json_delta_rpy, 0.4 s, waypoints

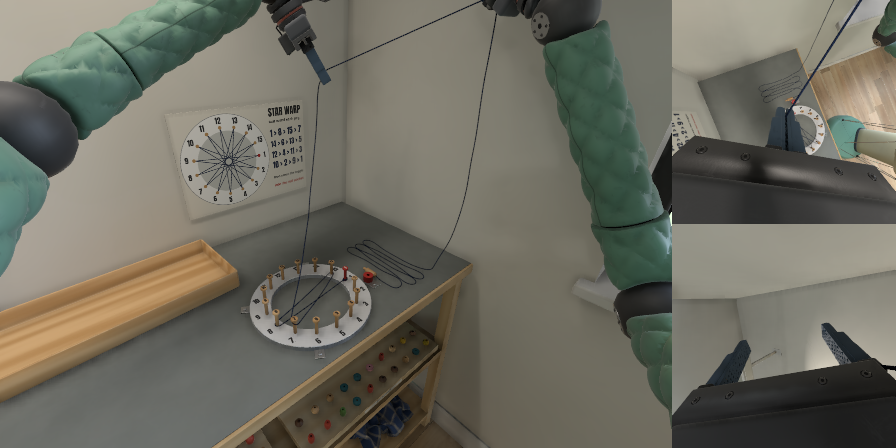R 869 -364 717, 77 27 57, 54 20 -82, 100. L 937 -63 498, 1 -51 -86, -100 -1 0, 1. Base. Head -6 28. Camera 156 -12 549, 88 -9 -47, -10 -100 0

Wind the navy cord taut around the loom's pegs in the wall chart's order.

{"right": {"position": {"x": -1.2, "y": -1.0, "z": 2.4}, "rotation": {"roll": -0.6, "pitch": -0.3, "yaw": -0.5}}, "left": {"position": {"x": 25.5, "y": 48.8, "z": -32.4}, "rotation": {"roll": 0.1, "pitch": -0.3, "yaw": 0.5}}, "base": {"forward": 0.1, "left": -0.1, "turn_left": 0.0}, "head": {"pan": -0.9, "tilt": -0.1}}
